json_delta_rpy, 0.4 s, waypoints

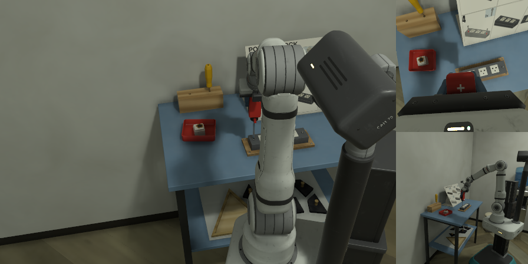R 165 -441 198, 10 -41 -90, -97 -24 1, 42. Base. Camera 37 671 958, 23 -75 -62, -97 -25 -6

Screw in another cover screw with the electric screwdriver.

{"arm": {"position": {"x": -0.2, "y": 0.0, "z": -8.0}, "rotation": {"roll": 0.7, "pitch": -0.1, "yaw": 0.4}, "grip": 0.29}, "base": {"forward": -0.1, "left": 0.0, "turn_left": 0.0}}
